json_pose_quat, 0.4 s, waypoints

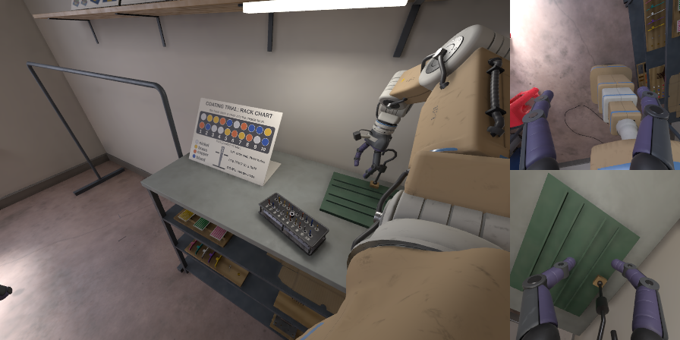R 204 -733 933, 8 8 -99, 71 -71 0, 55, tips 0 -39 146, 0 33 147. L 400 178 1058, 0 0 -100, 0 -100 0, 126, tips 0 75 146, 0 -74 147. Base. Head -45 36. Camera 88 -65 1332, 57 -57 -59, -71 -71 0
{"right": {"position": [0.204, -0.733, 0.933], "rotation": [0.022, -0.922, -0.382, -0.053], "gripper": 0.055, "thumb": [0.000, -0.039, 0.146], "index": [0.000, 0.033, 0.147]}, "left": {"position": [0.400, 0.178, 1.058], "rotation": [0.001, -1.000, 0.000, 0.000], "gripper": 0.126, "thumb": [0.000, 0.075, 0.146], "index": [0.000, -0.074, 0.147]}, "base": [0.000, 0.000, 0.000], "head": [-0.785, 0.630]}

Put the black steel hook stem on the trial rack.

{"right": {"position": [0.189, -0.771, 0.928], "rotation": [-0.001, -0.924, -0.382, -0.003], "gripper": 0.049, "thumb": [0.000, -0.035, 0.146], "index": [0.000, 0.030, 0.146]}, "left": {"position": [0.399, 0.178, 1.058], "rotation": [0.000, -1.000, 0.000, 0.001]}, "base": [0.000, -0.001, 0.000], "head": [-0.786, 0.633]}
